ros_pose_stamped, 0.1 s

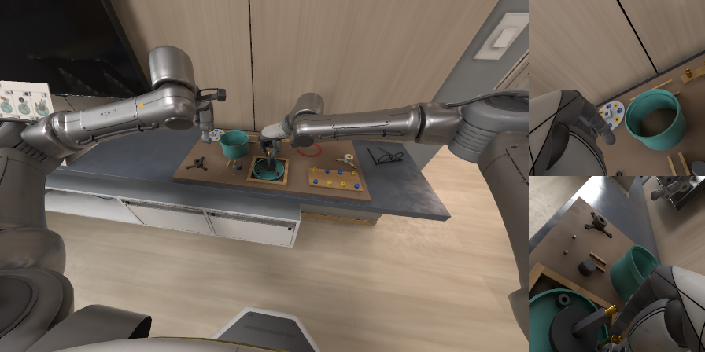R 657 72 61, 17 -1 -99, 26 97 3, 0, tips 17 39 134, 17 62 135, 7 48 68, -11 47 60. L 596 259 169, 0 0 -100, -97 -25 0, 36, tips 13 -14 126, 16 -87 128, 7 -47 80, -11 -43 71. Base. Head 9 45. Camera 136 14 481, 69 11 -71, 15 -99 0
right_pose: {position: {x: 0.6570, y: 0.0718, z: 0.0613}, orientation: {x: 0.131, y: 0.988, z: 0.006, w: 0.083}}
right_gripper: {position: 0.0003}
right_thumb: {thumb_x: 0.0166, thumb_y: 0.0386, thumb_z: 0.1339}
right_index: {index_x: 0.0174, index_y: 0.0618, index_z: 0.1352}
right_middle: {middle_x: 0.0072, middle_y: 0.0485, middle_z: 0.0678}
right_ring: {ring_x: -0.0107, ring_y: 0.0471, ring_z: 0.0600}
left_pose: {position: {x: 0.5957, y: 0.2587, z: 0.1690}, orientation: {x: 0.792, y: -0.610, z: 0.001, w: 0.002}}
left_gripper: {position: 0.0364}
left_thumb: {thumb_x: 0.0134, thumb_y: -0.0144, thumb_z: 0.1258}
left_index: {index_x: 0.0159, index_y: -0.0867, index_z: 0.1277}
left_middle: {middle_x: 0.0071, middle_y: -0.0473, middle_z: 0.0802}
left_ring: {ring_x: -0.0110, ring_y: -0.0434, ring_z: 0.0715}
base: {forward: 0.0000, left: 0.0000, turn_left: 0.000}
head: {pan: 0.154, tilt: 0.789}

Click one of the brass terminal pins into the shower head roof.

right_pose: {position: {x: 0.6575, y: 0.0715, z: 0.0568}, orientation: {x: 0.131, y: 0.988, z: 0.007, w: 0.083}}
right_gripper: {position: 0.0000}
right_thumb: {thumb_x: 0.0174, thumb_y: 0.0497, thumb_z: 0.1305}
right_index: {index_x: 0.0192, index_y: 0.0508, index_z: 0.1317}
right_middle: {middle_x: 0.0071, middle_y: 0.0484, middle_z: 0.0676}
right_ring: {ring_x: -0.0107, ring_y: 0.0472, ring_z: 0.0600}
left_pose: {position: {x: 0.5955, y: 0.2589, z: 0.1692}, orientation: {x: 0.792, y: -0.610, z: 0.001, w: 0.002}}
left_gripper: {position: 0.0365}
left_thumb: {thumb_x: 0.0131, thumb_y: -0.0146, thumb_z: 0.1256}
left_index: {index_x: 0.0159, index_y: -0.0869, index_z: 0.1277}
left_middle: {middle_x: 0.0071, middle_y: -0.0473, middle_z: 0.0803}
left_ring: {ring_x: -0.0111, ring_y: -0.0434, ring_z: 0.0716}
